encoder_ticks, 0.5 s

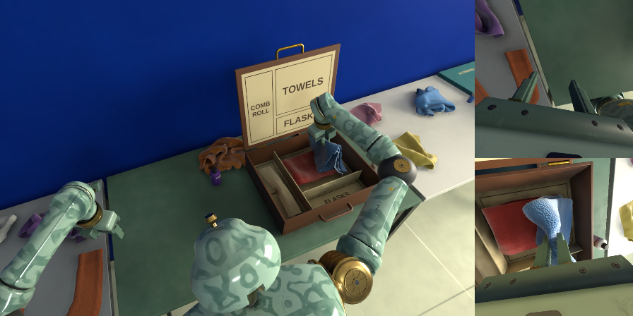R joints 144 60 -119 79 -131 118 -29, 583 -510 164, 8 -29 -95, 4 -96 29, 12. L joints 126 60 -80 110 155 -136 74, 503 297 193, 9 0 -100, -49 -87 -5, 59. Torso joints 156. Base. Camera 17 48 924, 62 -22 -75, -38 -93 -5
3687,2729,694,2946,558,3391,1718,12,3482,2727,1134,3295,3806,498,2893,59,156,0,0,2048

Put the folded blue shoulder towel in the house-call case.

3636,2721,710,3037,539,3370,1846,8,3482,2727,1134,3295,3806,499,2892,59,156,0,0,2048
